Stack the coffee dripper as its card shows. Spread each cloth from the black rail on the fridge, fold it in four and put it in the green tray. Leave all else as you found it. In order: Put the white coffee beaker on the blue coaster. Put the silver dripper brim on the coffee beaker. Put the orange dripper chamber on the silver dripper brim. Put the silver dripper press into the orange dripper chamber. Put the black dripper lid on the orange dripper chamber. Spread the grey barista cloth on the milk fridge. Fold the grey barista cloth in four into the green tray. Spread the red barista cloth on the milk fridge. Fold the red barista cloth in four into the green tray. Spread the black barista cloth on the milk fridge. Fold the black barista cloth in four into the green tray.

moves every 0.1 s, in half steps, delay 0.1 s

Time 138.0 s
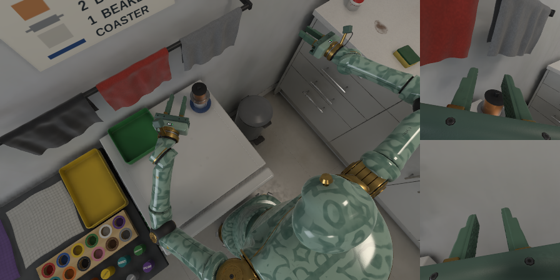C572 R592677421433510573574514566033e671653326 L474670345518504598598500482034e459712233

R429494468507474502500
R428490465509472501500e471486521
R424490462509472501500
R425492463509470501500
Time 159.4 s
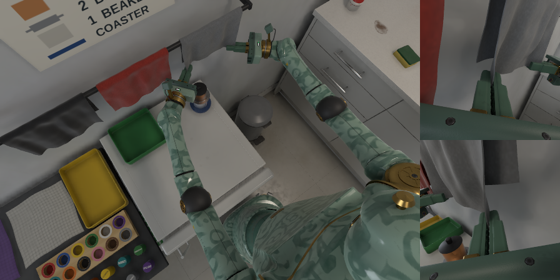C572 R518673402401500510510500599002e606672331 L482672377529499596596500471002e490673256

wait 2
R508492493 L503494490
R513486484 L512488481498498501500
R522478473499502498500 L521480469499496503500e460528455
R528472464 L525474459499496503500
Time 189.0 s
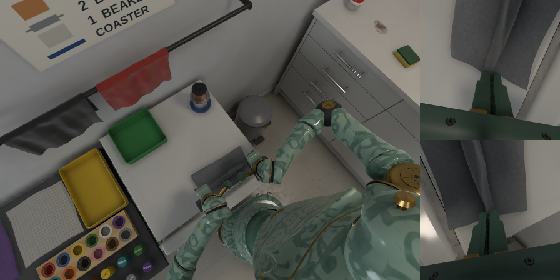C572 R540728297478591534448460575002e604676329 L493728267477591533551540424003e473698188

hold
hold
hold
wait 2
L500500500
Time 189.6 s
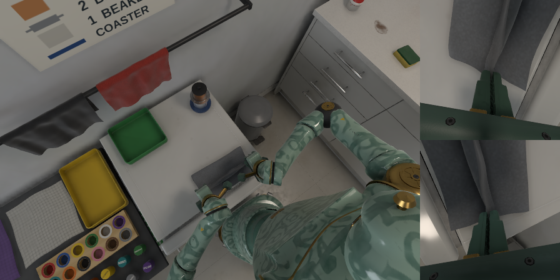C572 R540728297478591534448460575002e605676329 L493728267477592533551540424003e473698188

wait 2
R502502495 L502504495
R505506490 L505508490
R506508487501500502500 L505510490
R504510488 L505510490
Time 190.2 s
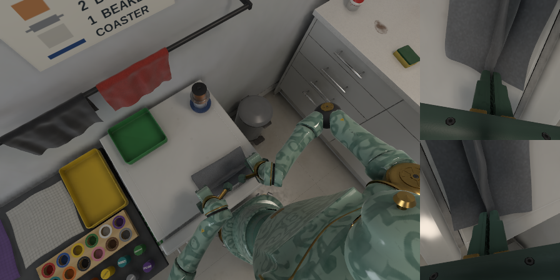C572 R541730296477591534448459575002e605677328 L494730266477591533551540424003e473698186

R505510490 L505508490502498499500
R505506490 L504506492
L503504497
R501500497
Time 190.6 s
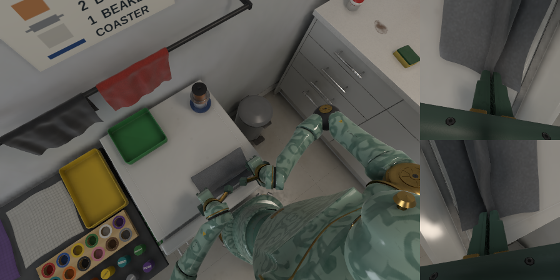C572 R542731294477591534448459575002e604679327 L494731265477591534552541425003e473698184

L502500499
hold
R500500500500500500516 L501500497500500500515
hold
L500498500
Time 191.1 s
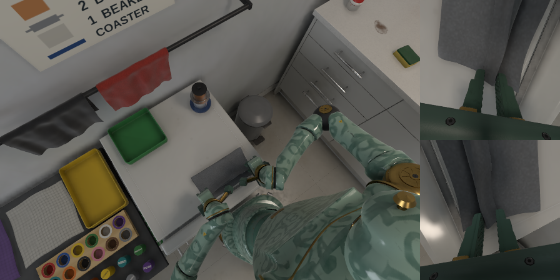C572 R542731294477591534448459575018e604679327 L495732264477591534552541425018e473698184

hold
hold
hold
R503498497497498499500 L503500497497500499500
R504496494495498498500 L504498494495500498500
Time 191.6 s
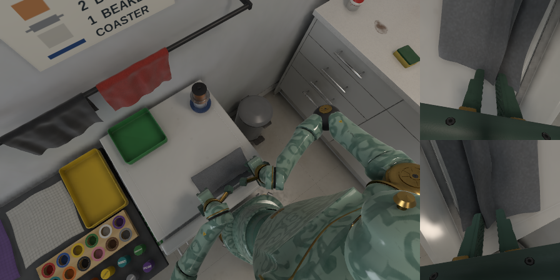C572 R542731293477592533448460575018e605679327 L495732264477592533552540425018e473698184

R507496491492500496500 L505496492492500495500
R509496488489500493500 L509496488489502493500
R510496486488500491500 L512496485488500491500
R513496483486500490500 L513494483486500490503e500502511
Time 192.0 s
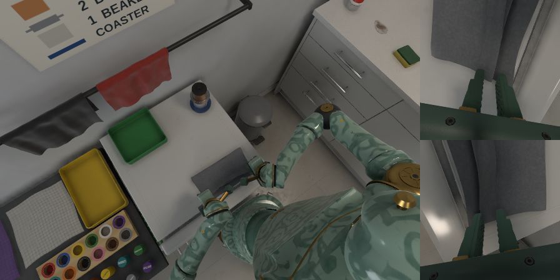C572 R544730291482595526446468578018e605677328 L497731262482595526554531422018e473698186

R514494480483500489500 L512494481484500491500
R515492482483500489503 L512492481483500489500
R514486486485500488500 L508486482483500489500
R514478491485500488500 L502480482483500489503
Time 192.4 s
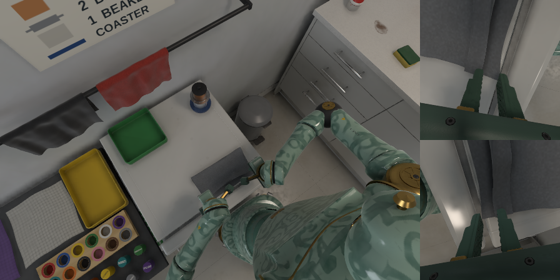C572 R547728287490598514444482581021e605675329 L499729258490598514556517419021e470696190

R515474495483500489500 L498474484483500489500
R515472499484502491504 L495472485486498490500
R514476503489508493500 L490474489489494493500
R514480510494512496500 L486480490492488495503
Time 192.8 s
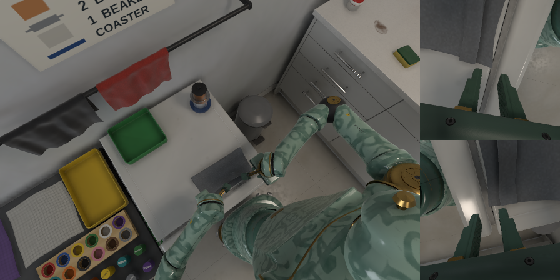C572 R550723287497600504445495583025e607670332 L498723254497600504558505419024e463689193

R514484514497516497500 L482486492496484495500
R514488516497518499503 L481488494499482498500
R514488516498518501500 L479488495498480501500
R515488518499520498500 L478488493497480499503e491486488
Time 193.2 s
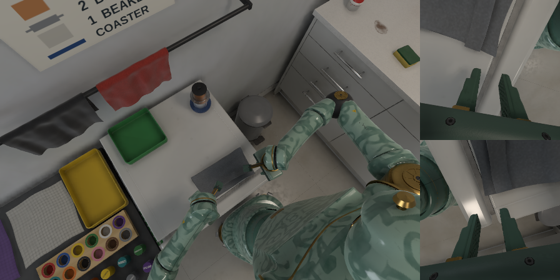C572 R553720290498600502457497590028e611667335 L494720253498600502569503428027e460684191

R515490518499520498500 L478488493499480498500
R513490519500518500500 L478488493500482500500
R512488517498518501500 L479488495500482500500
R514488516497520499504e521494505 L482488496499482498500
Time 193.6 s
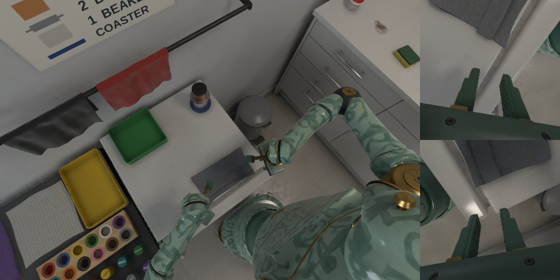C572 R556717295498600501470499596028e615664336 L489718252499600501579502439030e458681188

R512490517499518498500 L481490494497482499500
R511490513500516500500 L483490494498484501503
R510490511500514500500 L485490495500486500500
R510492511499512498500 L488492496500488500500
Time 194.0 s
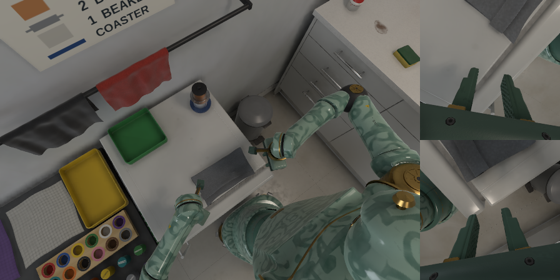C572 R558715298499600501483499599032e619662337 L485715250499600500586501449033e456677186

R508494510499510498500 L488494496500488500500
R505496509498510501500 L490494497499490498500
R505496507498508501500 L493496498499494498500
R506496504500504500500 L493496498500494500500
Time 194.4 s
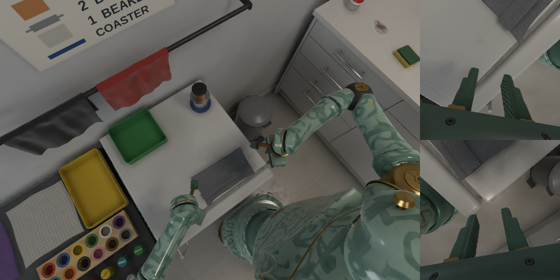C572 R560714300499600499490501600032e622660338 L483714250500600500590500456033e455675185

hold
hold
R500498500500502500500
hold
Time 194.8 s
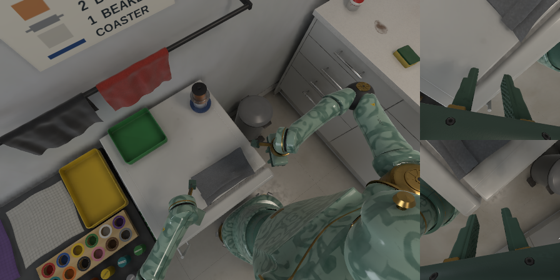C572 R560714300499600500492500600032e622660338 L482714250500600500590500457033e455675184

hold
R497502497500496500503 L505502502500504500503
R492504495500492500500 L510504505498508501500
R488508490499486498500 L513506508497514499500
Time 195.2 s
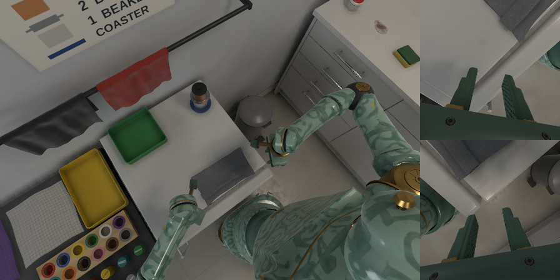C572 R559714299500600500487500599035e621661338 L483715251500600499588500453036e455676186

R484510487497482499500 L517508511499518498500
R480512486497480499500 L520512514499520498500e512524521
R477514483497480499504 L523512515499520498504e513526525
R477514483497478499500 L524512515499522496500
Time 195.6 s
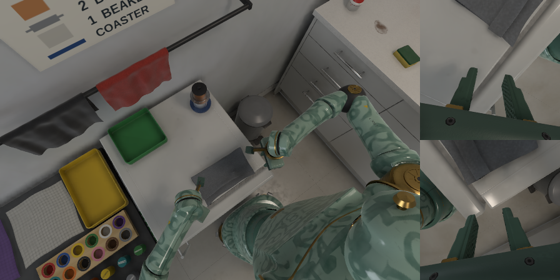C572 R555717296501600498474502597039e615664336 L487717253501600498581498442040e458680191

R479512484497478499500 L523512515497522497500
R479512482497478499500 L523512517497522499500
R479514482497478499503 L524512515499522498503
R477514485497478499500 L524512515499522498500
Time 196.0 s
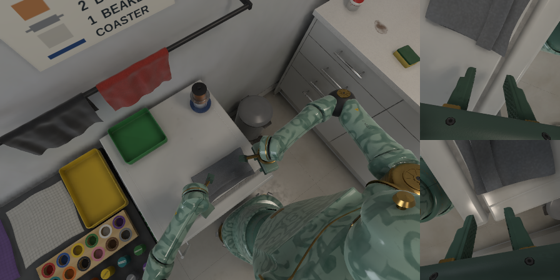C572 R550720293503600496458505591042e609667334 L492720257503600496570495429043e460684197

R477512485498478501500 L523512515499522498500
R482514485498482501500 L519514512499518498500
R485520488497486499500 L516518509499514498500
R491522493498490501500e495526485 L511522507499510498500
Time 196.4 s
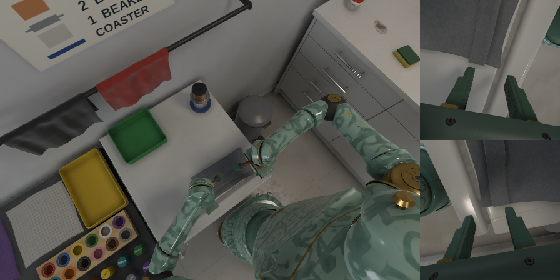C572 R545724290504600495445507583042e604670332 L497724260503600494559493419043e463687201

R496524495500494500500e502528489 L508524504499506498500e509510501
R499522496 L504522501
R499518498 L500518500
R500510500
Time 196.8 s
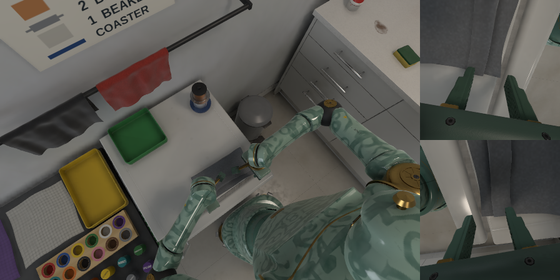C572 R545729289505600495443507582042e604675329 L497729261504600494556492418043e465690200

hold
hold
hold
R497500503 L497504503
R495504508499500503500 L495506508
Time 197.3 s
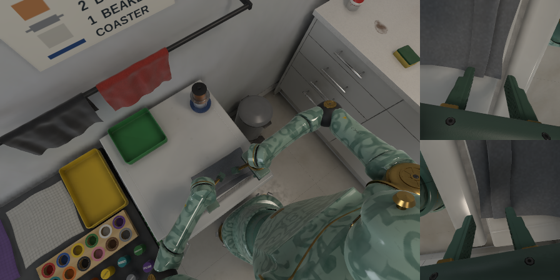C572 R545729289505600495443507582042e604675329 L497729261504600494557493418043e465690200

R493506509 L493508511501500502500
R495508508 L495508508
R497510503 L497512503
R498512501 L499514503
